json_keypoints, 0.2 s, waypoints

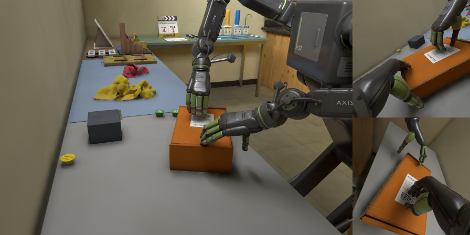R 451 52 99, -1 -4 -100, 19 98 -4, 25, tips 15 27 125, 21 66 125, 4 67 125, -13 67 121, -27 69 109. L 415 245 88, 15 -35 -92, -95 21 -23, 96, tips 15 12 123, 21 -106 124, 4 -106 125, -13 -108 121, -28 -105 102. Base. Camera 584 891 454, -4 -91 -41, -100 5 0
{"right": {"points": [452.0, 56.3, 218.7, 446.7, 29.7, 99.7, 455.3, 73.4, 97.9], "thumb": [15.0, 26.9, 124.6], "index": [21.2, 66.4, 124.9], "middle": [4.0, 66.6, 124.6], "ring": [-12.7, 66.8, 121.2], "little": [-27.4, 69.0, 109.1]}, "left": {"points": [397.1, 287.0, 198.7, 359.7, 256.7, 74.4, 469.9, 232.5, 101.3], "thumb": [15.2, 12.4, 122.8], "index": [20.9, -105.7, 124.1], "middle": [3.8, -106.1, 125.3], "ring": [-12.5, -107.7, 121.5], "little": [-28.1, -104.6, 102.1]}, "base": [0.0, 0.0, 0.000]}

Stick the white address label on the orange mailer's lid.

{"right": {"points": [447.2, 48.1, 215.6, 441.6, 20.5, 96.8, 450.3, 64.7, 94.7], "thumb": [14.8, 27.2, 124.6], "index": [21.2, 67.1, 125.8], "middle": [4.0, 67.1, 125.2], "ring": [-12.6, 66.9, 121.2], "little": [-27.4, 69.2, 109.1]}, "left": {"points": [397.7, 286.7, 196.8, 359.5, 256.4, 72.8, 469.9, 232.1, 99.0], "thumb": [15.3, 12.4, 122.6], "index": [20.8, -105.3, 124.2], "middle": [3.9, -106.3, 125.2], "ring": [-12.6, -106.5, 121.9], "little": [-28.2, -104.6, 101.7]}, "base": [0.1, -0.2, 0.000]}
